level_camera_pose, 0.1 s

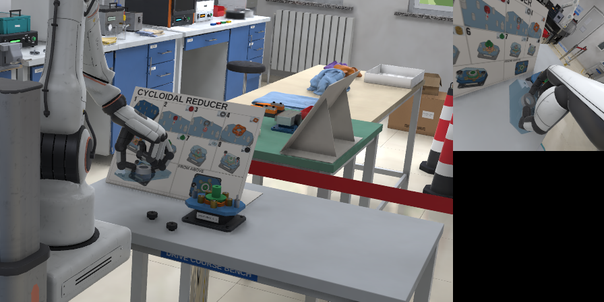R -175 615 1901, 0 100 1, 99 0 12, 19, tips 24 39 154, 24 95 156, 9 62 92, -14 58 82, -31 59 74. Base. Camera 1565, 2 27 96, 100 -7 0
R456654725500600501599500512019t500500500i500500500m500500500r500500500l500500500 B500500500

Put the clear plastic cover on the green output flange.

R468652722500600500599500486004t501514495i502486495m500502497r500502498l500500499
